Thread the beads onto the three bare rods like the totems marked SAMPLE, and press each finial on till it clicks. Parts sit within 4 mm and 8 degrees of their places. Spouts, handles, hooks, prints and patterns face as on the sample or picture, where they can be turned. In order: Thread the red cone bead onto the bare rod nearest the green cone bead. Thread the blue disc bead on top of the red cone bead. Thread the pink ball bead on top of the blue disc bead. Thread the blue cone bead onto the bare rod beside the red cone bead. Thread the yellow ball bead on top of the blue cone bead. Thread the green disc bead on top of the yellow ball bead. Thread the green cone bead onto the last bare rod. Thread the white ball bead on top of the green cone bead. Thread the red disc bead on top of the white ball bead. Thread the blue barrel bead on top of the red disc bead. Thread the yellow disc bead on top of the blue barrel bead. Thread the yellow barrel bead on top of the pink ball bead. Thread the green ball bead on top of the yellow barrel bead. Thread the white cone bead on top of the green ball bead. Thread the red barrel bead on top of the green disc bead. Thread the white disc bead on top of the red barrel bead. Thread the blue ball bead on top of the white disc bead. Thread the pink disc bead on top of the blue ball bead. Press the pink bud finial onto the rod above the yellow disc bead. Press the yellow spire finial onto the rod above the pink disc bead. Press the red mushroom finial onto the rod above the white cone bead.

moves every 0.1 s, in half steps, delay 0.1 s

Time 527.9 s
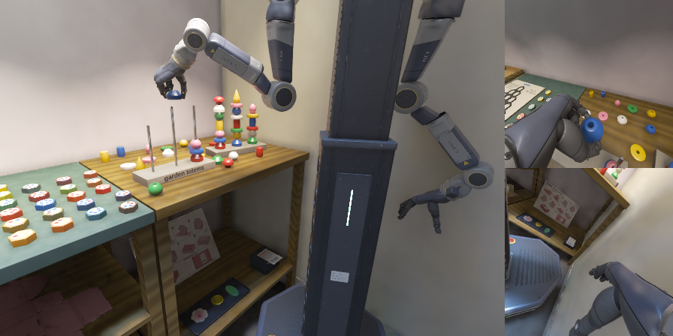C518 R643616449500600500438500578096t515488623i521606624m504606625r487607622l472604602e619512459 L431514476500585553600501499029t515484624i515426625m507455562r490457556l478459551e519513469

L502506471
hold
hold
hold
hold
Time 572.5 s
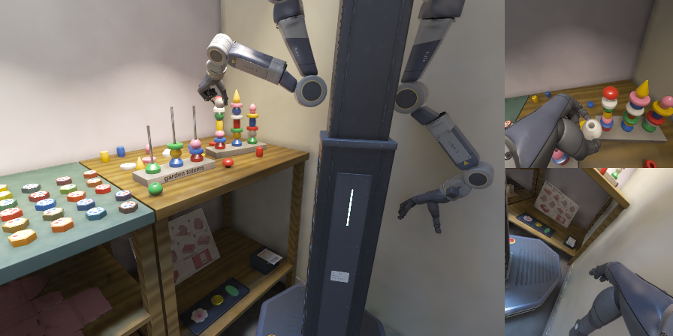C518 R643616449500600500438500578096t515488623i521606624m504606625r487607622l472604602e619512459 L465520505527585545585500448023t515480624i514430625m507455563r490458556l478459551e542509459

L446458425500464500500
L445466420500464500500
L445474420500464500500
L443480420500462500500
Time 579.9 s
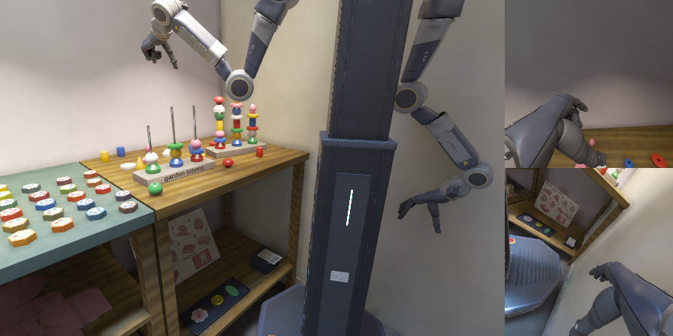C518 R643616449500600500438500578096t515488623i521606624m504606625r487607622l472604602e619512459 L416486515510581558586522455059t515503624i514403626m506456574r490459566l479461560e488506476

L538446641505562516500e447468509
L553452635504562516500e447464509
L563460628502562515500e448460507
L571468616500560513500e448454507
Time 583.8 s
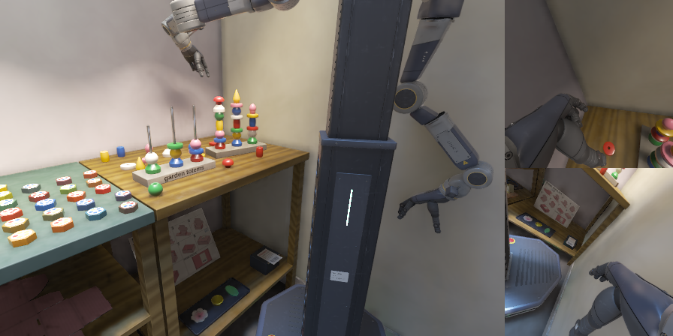C518 R643616449500600500438500578096t515488623i521606624m504606625r487607622l472604602e619512459 L442498576538593495488500401059t515503624i514403626m506456574r490459566l479461560e447454482

L519544485
L514530488500498500500
L509514492
hold
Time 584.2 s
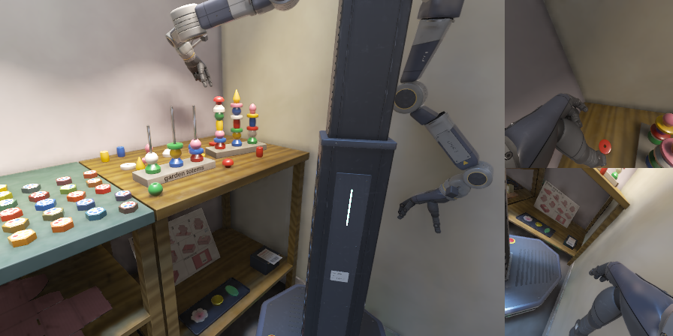C518 R643616449500600500438500578096t515488623i521606624m504606625r487607622l472604602e619512459 L445508574538592496490500401059t515503624i514403626m506456574r490459566l479461560e448460478

hold
hold
R501506498e499506498 L501504496
R501518498e499518498 L501516496e499516498
R503532497e500532500 L503528497e499528498
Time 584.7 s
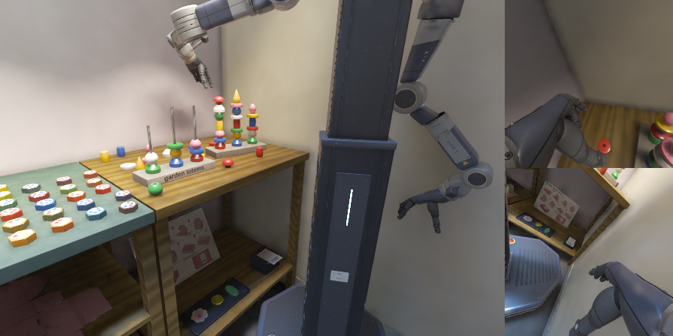C518 R642617449500600500438500578096t515488623i521606624m504606625r487607622l472604602e619513459 L446509574538593496490500400059t515503624i514403626m506456574r490459566l479461560e448461478

R502542499e501540498 L502538499e500540500
R502550499e498544485 L502546499e502546501
R502552499e498544480 L501548498e502548501
R501546498e500542492 L501544496e501544498
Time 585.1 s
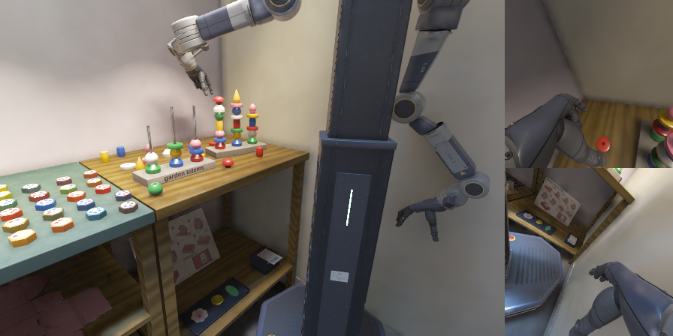C518 R643626449500600500438500578096t515488623i521606624m504606625r487607622l472604602e619521457 L446518574538592496490500400059t515503624i514403626m506456574r490459566l479461560e448469478

R501542498e500540500 L501538496e501540498
R502540501e499540502 L502538499e500540500
R502540499e500540500 L502538499e500542500
R502538499e501540504 L502536499e501540498
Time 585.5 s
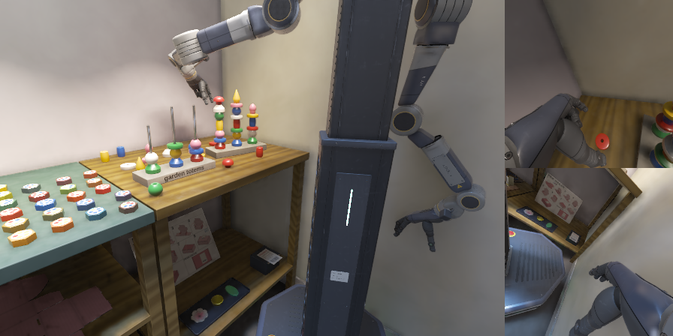C518 R642636449500600500438500578096t515488623i521606624m504606625r487607622l472604602e618530456 L446528574538592496490500400059t515503624i514403626m506456574r490459566l479461560e449479478

R501542498e500540500 L501538496e501540498
R501542498e500540500 L501538496e501540498
R501538496e501540504 L501536498e500540500
R502540499e501540502 L501536498e500540500
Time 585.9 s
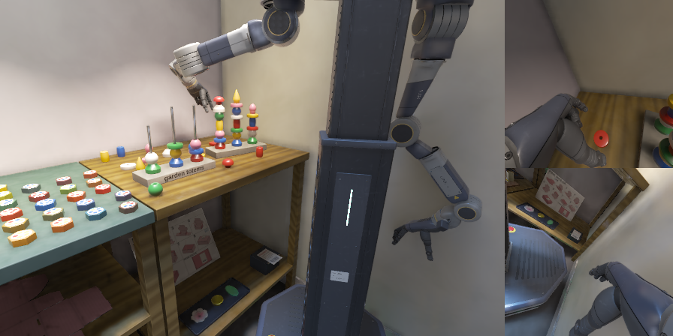C518 R643645449500600500438500578096t515488623i521606624m504606625r487607622l472604602e618539455 L446537573538592496490500400059t515503624i514403626m506456574r490459566l479461560e449488478

R502540501e500540500 L502538499e500540500
R501540498e499540502 L503538497e501540498
R501534498e502540513 L503532497e499538498
R501524498e503532524 L501520498e497528497
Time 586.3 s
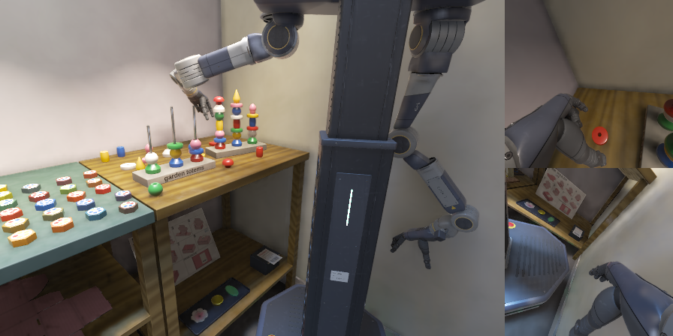C518 R643653449500600500438500578096t515488623i521606624m504606625r487607622l472604602e618548456 L446546574538592496490500400059t515503624i514403626m506456574r490459566l479461560e449497478

Re502516515 L501506498e498514499
hold
hold
hold
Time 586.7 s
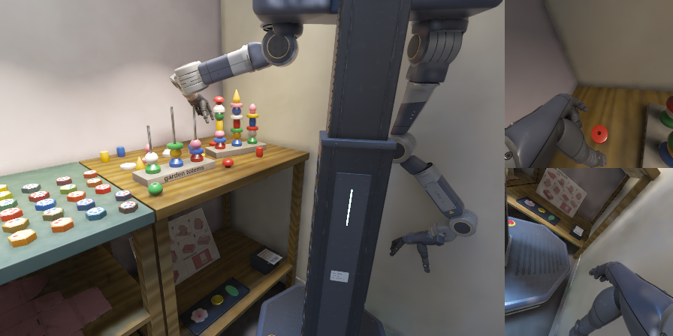C518 R643656449500600500438500578096t515488623i521606624m504606625r487607622l472604602e619552459 L446548574538592496490500400059t515503624i514403626m506456574r490459566l479461560e448500477

hold
hold
Le494480498
L502498499e489458496
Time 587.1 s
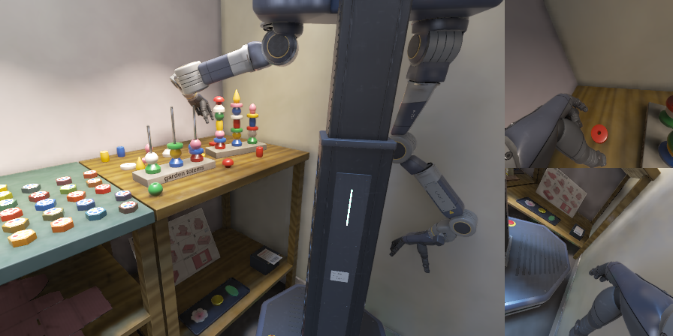C518 R643656449500600500438500578096t515488623i521606624m504606625r487607622l472604602e619552459 L446549574538592496490500400059t515503624i514403626m506456574r490459566l479461560e448500477

Le488450498
Le491450501
Le494452505
Re501500498 Le496452507
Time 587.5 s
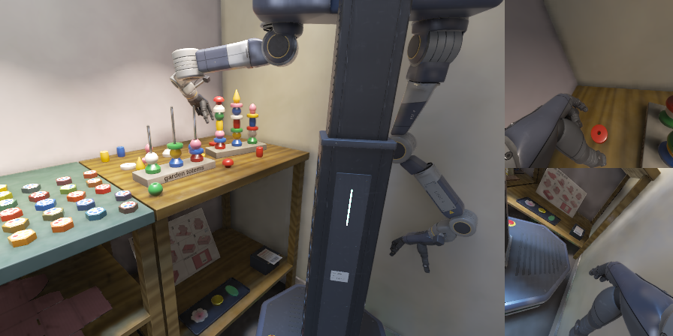C518 R643656449500600500438500578096t515488623i521606624m504606625r487607622l472604602e619552459 L446548574538593496490500400059t515503624i514403626m506456574r490459566l479461560e446490478

Le497452510
Le498450512
Le500460513
hold
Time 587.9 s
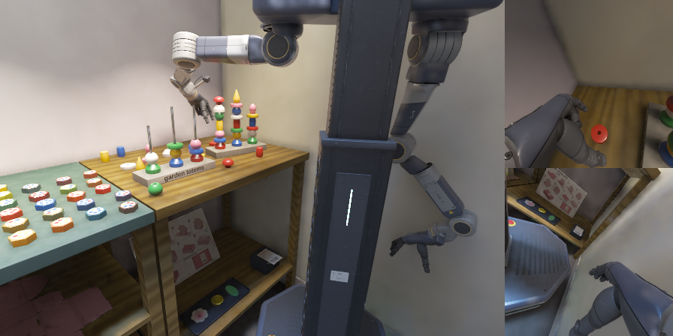C518 R643656449500600500438500578096t515488623i521606624m504606625r487607622l472604602e619552460 L445548574538593496490500400059t515503624i514403626m506456574r490459566l479461560e445480480

hold
hold
hold
hold
L504512501
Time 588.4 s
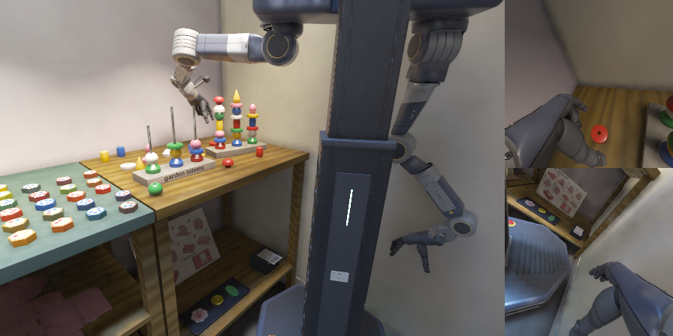C518 R643656449500600500438500578096t515488623i521606624m504606625r487607622l472604602e619552459 L446548574538592496490500400059t515503624i514403626m506456574r490459566l479461560e445478481

L506528506e503532505
L509550513501494502500e503552503
L509566517501488502500e506556508
L513574519500488500500e511550518
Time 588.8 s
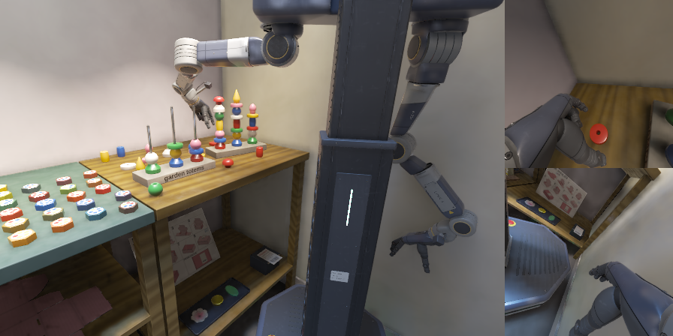C518 R643656449500600500438500578096t515488623i521606624m504606625r487607622l472604602e619552460 L447557576537593498493500400059t515503624i514403626m506456574r490459566l479461560e446484482

L513572519500490500500
L510556514
L507536511
L503516503
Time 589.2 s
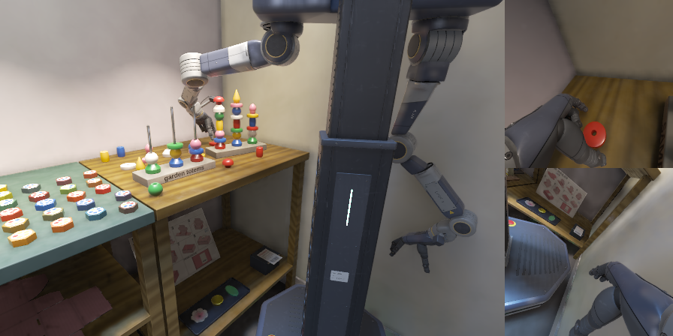C518 R643656449500600500438500578096t515488623i521606624m504606625r487607622l472604602e619552458 L449571580538593499499500400059t515503624i514403626m506456574r490459566l479461560e448494486

hold
hold
hold
hold
hold
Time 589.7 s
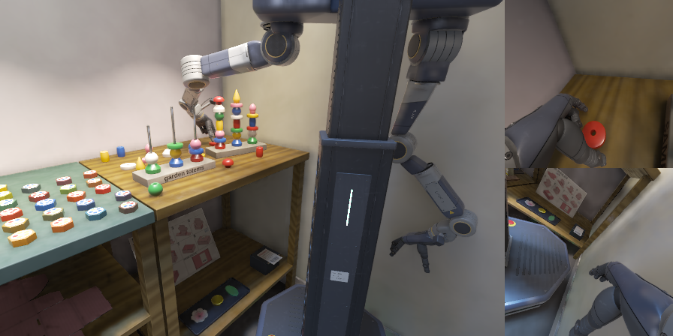C518 R643656449500600500438500578096t515488623i521606624m504606625r487607622l472604602e619552458 L449572580537593500499500400059t515503624i514403626m506456574r490459566l479461560e449496487

L500498500
hold
hold
hold
L501514496t500492500i500507500
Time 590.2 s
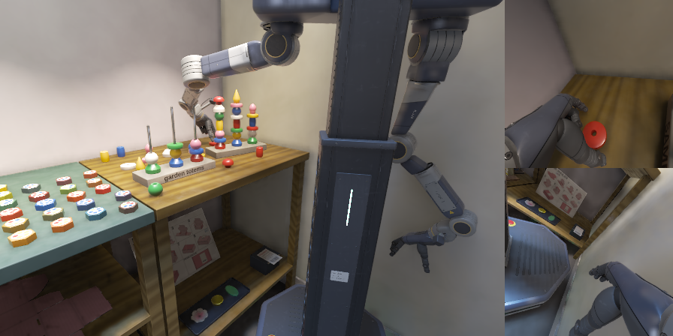C518 R643656449500600500438500578096t515488623i521606624m504606625r487607622l472604602e619552458 L449572581537593500499500400059t515503624i514403626m506456574r490459566l479461560e449496487

L501528496t500488500i500511500
L501530496t500489500i500510500
L501520498t500489500i500510500
L502510499t500489500i500511500
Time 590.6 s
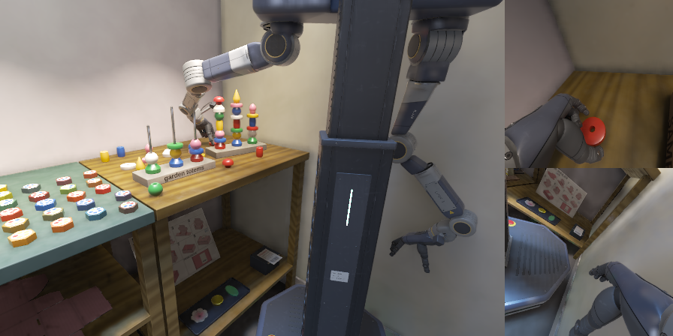C518 R643656449500600500438500578096t515488623i521606624m504606625r487607622l472604602e619552458 L449578580538593500499500400042t515492624i515414626m506456574r490459566l479461560e451500488

L502502499t500490500i500510500
Lt501499500i501501500
Lt501493499i502507499m500500498r500500498l500500498
Lt501486498i502514498m500500497r500500497
Lt500485498i501515498m500500497l501500497
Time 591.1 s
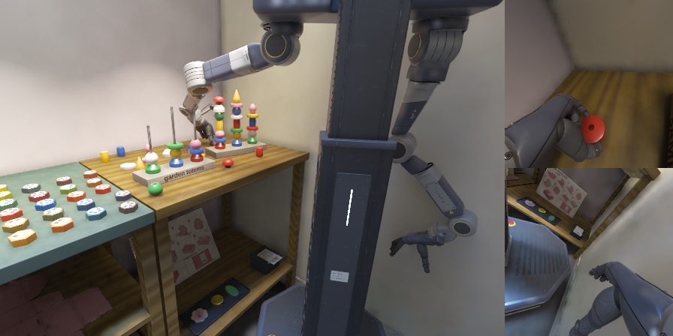C518 R643656449500600500438500578096t515488623i521606624m504606625r487607622l472604602e619552458 L449579581537593500499500400034t515487625i515420626m506456574r490459565l479461559e451501489

L501496496t501482497i501518497m500500497r500500497
L501482496t501482497m500500497r500500497l501499497
L501464498m500500497e489472496
L507448498502502501500i502519497m500500497r500500497l500500498e484460491
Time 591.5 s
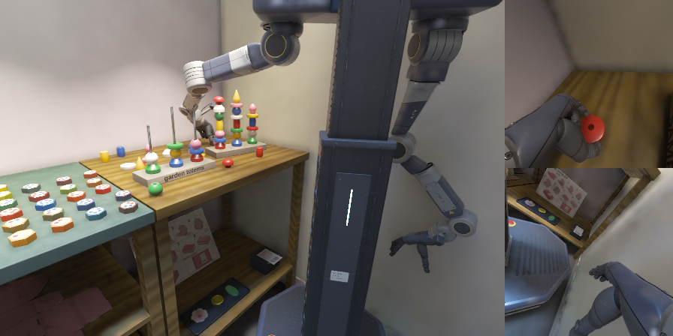C518 R643656449500600500438500578096t515488623i521606624m504606625r487607622l472604602e619552458 L449578580538593500499500400032t515485624i515421625m506456570r490459561l479460556e451500488

L514436496500506500500m500500497l500500498
L528430492500512500500m500500497r500499497l500500498
L540428491500516500500
L550432488500518500500m500500497l500499498e491454489
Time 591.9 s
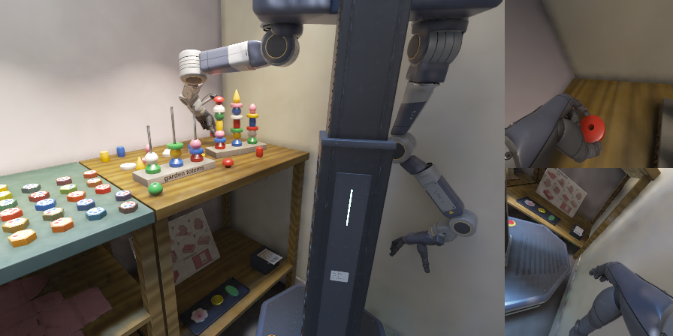C518 R643656449500600500438500578096t515488623i521606624m504606625r487607622l472604602e619552459 L452565580537593498494500400032t515485624i515421625m506456566r491459558l479460553e447491485

L554436487500518500500m500499498r499499498e494452494
L547450489500514500500
L534468492500508500500
L517484493
